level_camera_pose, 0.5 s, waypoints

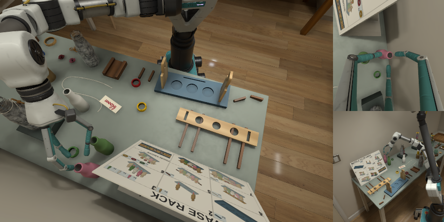R -273 486 77, 5 86 -51, -82 -26 -51, 45, tips 0 -29 200, 25 15 200, -25 15 199. Base. Camera 656, -2 91 41, 100 2 0
R432622269505586449418474449045t500500500i500500500m500500500 B500500500

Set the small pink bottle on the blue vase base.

R431632264505586449418474449046
